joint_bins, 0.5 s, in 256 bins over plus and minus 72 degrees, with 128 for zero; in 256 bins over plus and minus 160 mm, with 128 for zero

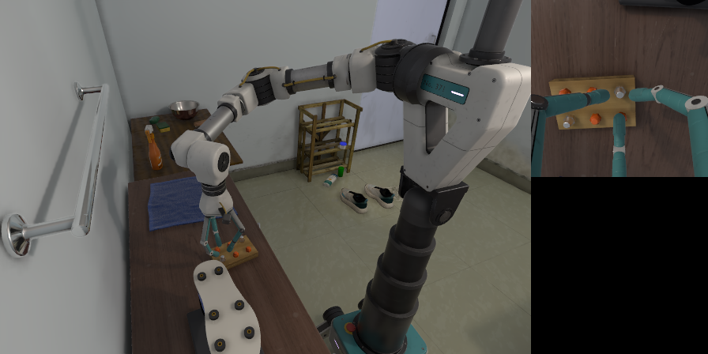R joints 75 40 -90 88 -102 79 -111, 531 -142 73, 0 0 -100, 94 -35 -1, 27, tips 0 -20 199, 18 10 200, -17 10 199. Torso joints 435. Base. Camera 585 476 701, -24 -81 -54, -96 29 0

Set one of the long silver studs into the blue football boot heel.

124 126 126 124 125 123 125 39 128 129 128 127 128 128 129 127 128 128 128 128 128
